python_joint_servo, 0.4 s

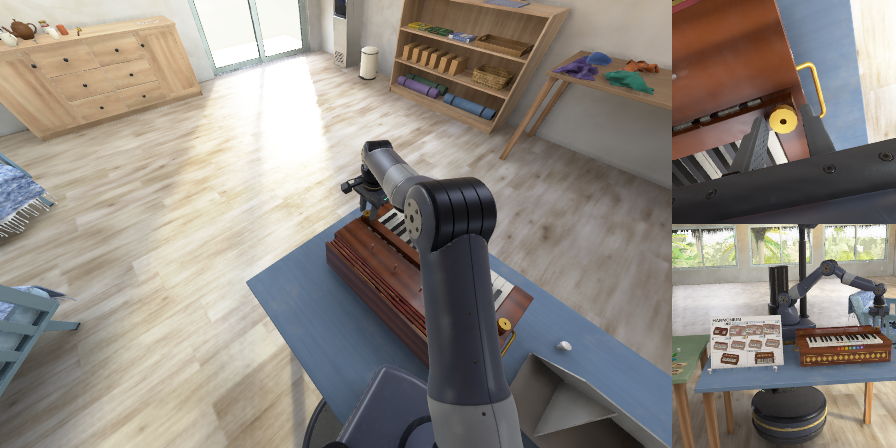R joints -46 59 47 0 74 60, 488 442 176, 0 1 -100, 24 97 1, 36. Torso joints 495. Base. Camera 2 202 775, 50 38 -78, 61 -79 0
arm.servo_j([-0.799, 1.036, 0.815, 0.006, 1.283, 1.043])
arm.gripper.move(0.036)
torso.move(0.495)
base.move(0.000, 0.000, 0.000)

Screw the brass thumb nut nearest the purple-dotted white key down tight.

arm.servo_j([-0.799, 1.036, 0.815, 0.006, 1.282, 0.201])
